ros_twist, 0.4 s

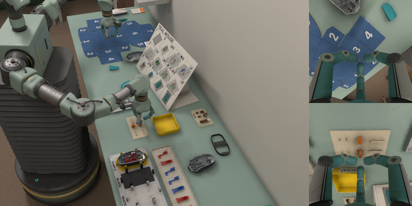R 584 -221 44, 0 0 -100, 21 98 0, 18, tips 0 -17 132, 14 8 133, -14 8 133. L 373 373 132, 0 0 -100, -8 -100 0, 14, tips 0 15 132, 13 -8 132, -13 -7 133. Base. Camera 634 -1257 1175, 1 72 -70, 100 0 1

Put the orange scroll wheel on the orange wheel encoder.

right_twist: {linear: {x: 0.000, y: 0.001, z: -0.038}, angular: {x: 0.00, y: 0.00, z: 0.00}}
right_gripper: {position: 0.018}
right_thumb: {thumb_x: 0.000, thumb_y: 0.000, thumb_z: 0.000}
right_index: {index_x: 0.000, index_y: 0.000, index_z: 0.000}
right_middle: {middle_x: 0.000, middle_y: 0.000, middle_z: 0.000}
left_twist: {linear: {x: 0.000, y: 0.000, z: 0.000}, angular: {x: 0.00, y: 0.00, z: 0.00}}
left_gripper: {position: 0.014}
left_thumb: {thumb_x: 0.000, thumb_y: 0.000, thumb_z: 0.000}
left_index: {index_x: 0.000, index_y: 0.000, index_z: 0.000}
left_middle: {middle_x: 0.000, middle_y: 0.000, middle_z: 0.000}
cmd_vel: {linear: {x: 0.000, y: 0.000}, angular: {z: 0.000}}
